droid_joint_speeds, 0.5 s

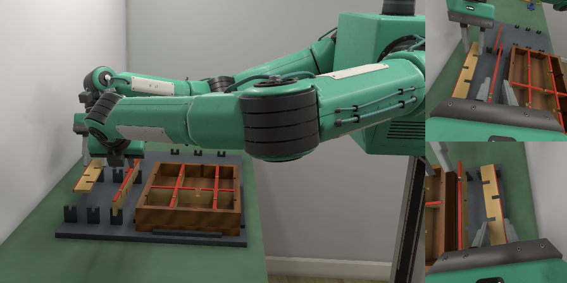R joints 65 6 -47 53 -111 87 -59, 757 -2 95, -1 47 -88, 100 5 1, 35. L joints 86 43 -97 86 -51 50 -63, 666 119 142, 3 -73 -68, -100 -4 0, 28. Torso joints 658. Base. Camera 476 1137 510, -1 -96 -29, -100 0 4

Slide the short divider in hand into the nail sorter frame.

[0.17, 0.09, 0.03, 0.28, 0.10, 0.18, 0.11, 0.76, 0.06, 0.06, -0.03, 0.13, -0.01, -0.05, 0.21, 0.74, 0.000, 0.000, 0.000, 0.000]
